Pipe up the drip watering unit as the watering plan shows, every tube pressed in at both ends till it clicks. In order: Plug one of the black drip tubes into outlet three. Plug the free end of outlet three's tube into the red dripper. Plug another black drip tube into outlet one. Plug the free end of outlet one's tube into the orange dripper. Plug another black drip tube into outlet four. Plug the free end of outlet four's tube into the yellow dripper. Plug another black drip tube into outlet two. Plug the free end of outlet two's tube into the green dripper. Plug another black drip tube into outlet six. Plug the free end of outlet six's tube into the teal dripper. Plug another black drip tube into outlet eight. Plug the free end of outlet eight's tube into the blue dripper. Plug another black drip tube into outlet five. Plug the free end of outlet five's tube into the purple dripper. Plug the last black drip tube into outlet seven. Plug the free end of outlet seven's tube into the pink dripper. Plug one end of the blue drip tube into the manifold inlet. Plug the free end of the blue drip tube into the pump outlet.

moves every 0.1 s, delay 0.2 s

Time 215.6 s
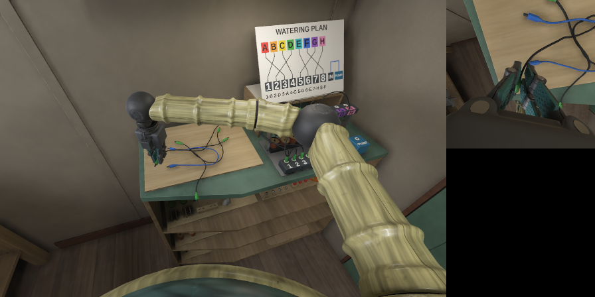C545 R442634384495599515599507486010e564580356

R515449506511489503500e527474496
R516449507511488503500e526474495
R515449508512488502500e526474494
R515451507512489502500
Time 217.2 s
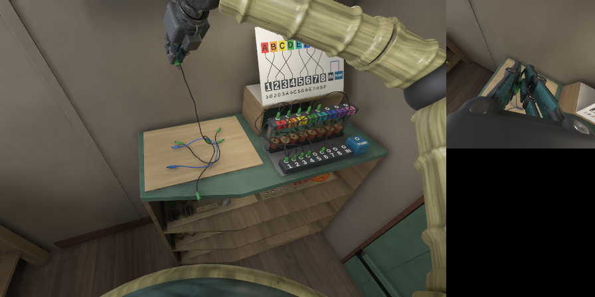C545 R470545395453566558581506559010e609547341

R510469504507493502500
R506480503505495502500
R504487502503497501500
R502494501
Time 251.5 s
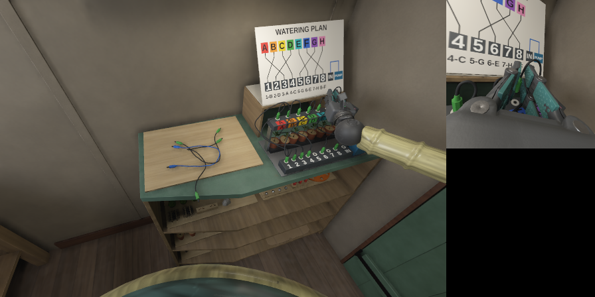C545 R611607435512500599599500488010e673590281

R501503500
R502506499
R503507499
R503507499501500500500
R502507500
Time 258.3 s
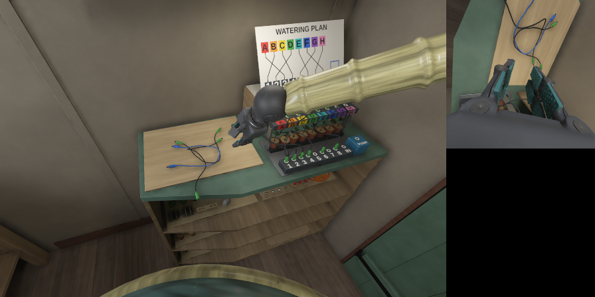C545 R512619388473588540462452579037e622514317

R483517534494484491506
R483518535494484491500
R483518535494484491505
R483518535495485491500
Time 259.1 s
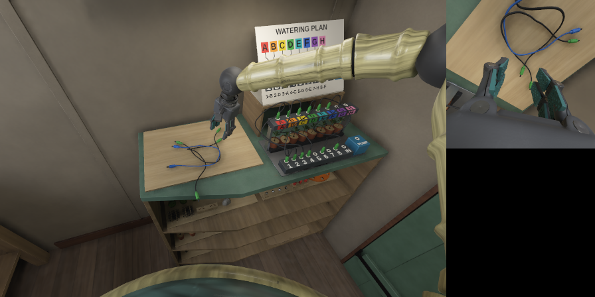C545 R497635419487599511420483557058e594538344

R488521536496486492500
R494520532497489494500
R501519526498492495500
R505514517500495497500
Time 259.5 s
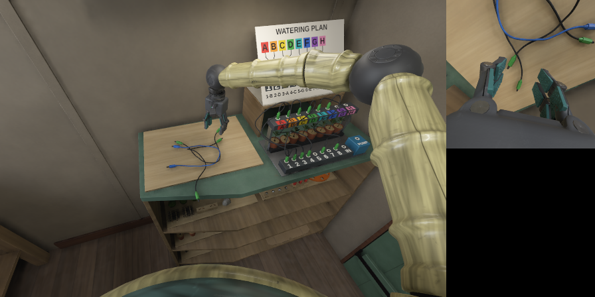C545 R492644434497600501408497539063e576553352

R505508509501497498500
R504503504501499499500
hold
R501500501
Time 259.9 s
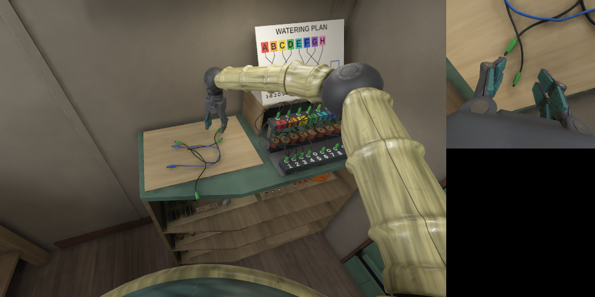C545 R494648439500600499406500534063e571558354

hold
R500500500
hold
hold
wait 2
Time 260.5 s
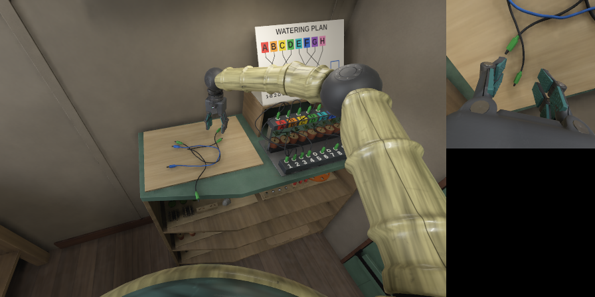C545 R494648440500600500406500535063e571558354

R501500500
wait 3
R499504500500505500480
R498509501500509500467
R498512501500509500500
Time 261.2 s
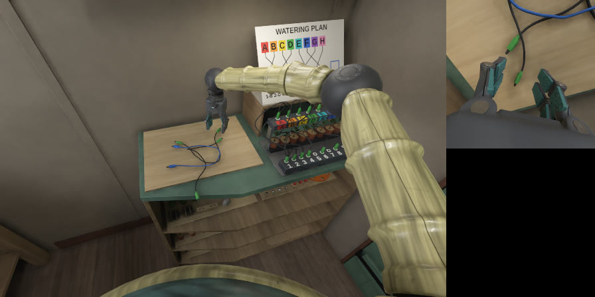C545 R494649440500600500407500537059e571558354

R499513501500507500500
R500511500500504500500
R500507499
R499504499
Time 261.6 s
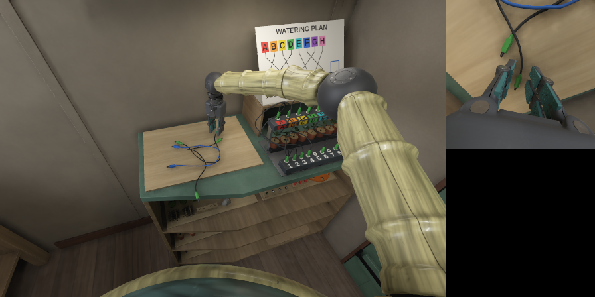C545 R494655440500600500412500547030e570561354

R499503500
hold
R500501500500500500490
R500501500500500500490
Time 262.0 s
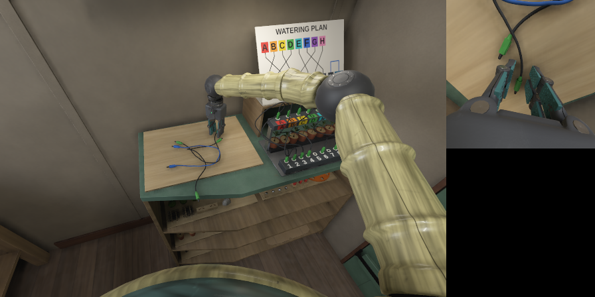C545 R494656440500600500412500547030e570562355

R500501500500500500490
R500501500500500500490
R499501500500500500490
R499500500500500500494
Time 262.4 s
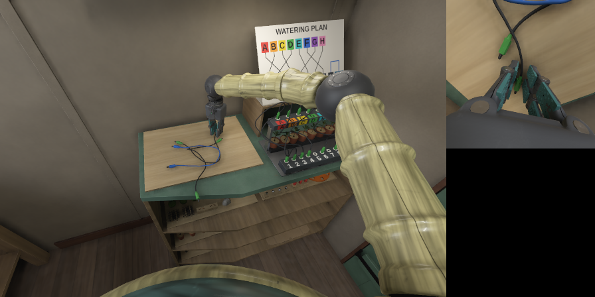C545 R494656440500600500412500547011e570562355

R500500500500500500494
R500500500500500500495
hold
hold
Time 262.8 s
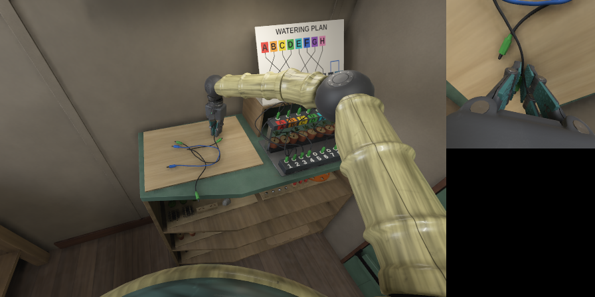C545 R494656440500600500412500547011e570562354

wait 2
R497486496502504502500
R494471491505510504500
R494461488506513506500e521465491
R493460487505515509500e523465489
R493462489504516510500e524470488
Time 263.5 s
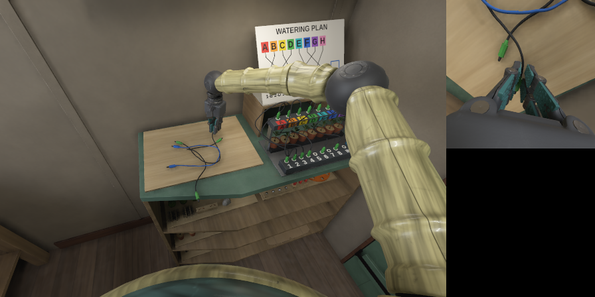C545 R492646437495600507418492557011e575552352

R494464489504515510500
R495466489504515511500
R494465489504516511500
R494466489504516511500
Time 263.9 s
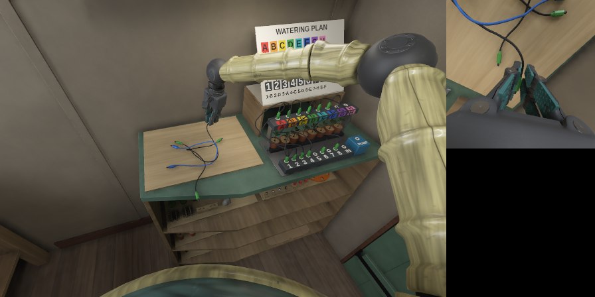C545 R488628431481597518439474575011e585539347

R494467489504515511500
R495467489504515511500
R495467490505515510500e510468482
R494467490505515510500e506466481
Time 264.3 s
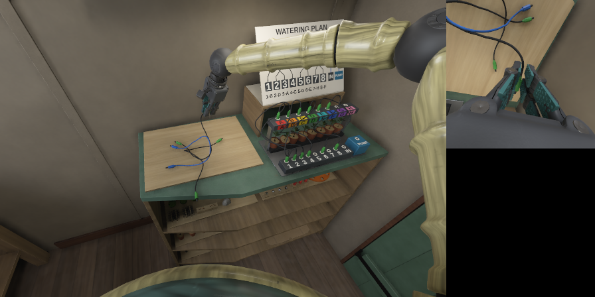C545 R486613426471591530464461585011e593528340

R494466489504515510500e505467480
R495466489504515511500e504467479
R495465489504514512500e502466478
R495465488503514512500e501467477
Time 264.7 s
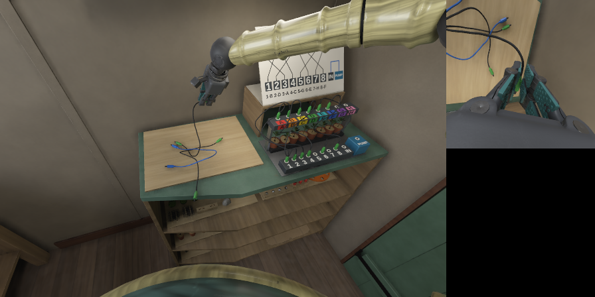C545 R484599422466583543491451587011e595513331

R495464487502514513500e501468476
R495464488502513514500
R496464488502512514500
R497465488501511515500
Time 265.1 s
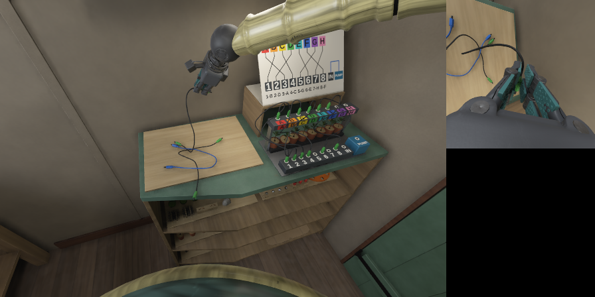C545 R482585417460575553516449584011e595498321

R497465488501510516500
R497466488500509517500
R497466488500509517500
R498467489500509517500
